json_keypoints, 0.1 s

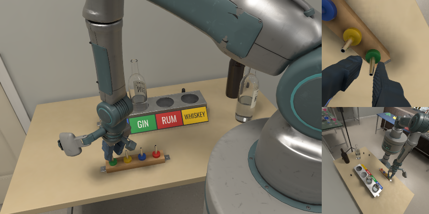R 427 360 66, 24 21 -95, -54 84 5, 23. Base. Camera -203 285 717, 79 -14 -60, -21 -98 -5
{"arm": {"points": [398.6, 334.9, 179.9, 439.0, 341.8, 65.1, 415.5, 378.2, 67.2]}, "base": [0.0, 0.0, 0.000]}

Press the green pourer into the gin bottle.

{"arm": {"points": [399.1, 334.3, 168.5, 437.3, 344.7, 53.8, 418.0, 374.4, 55.6]}, "base": [0.1, -0.1, 0.000]}
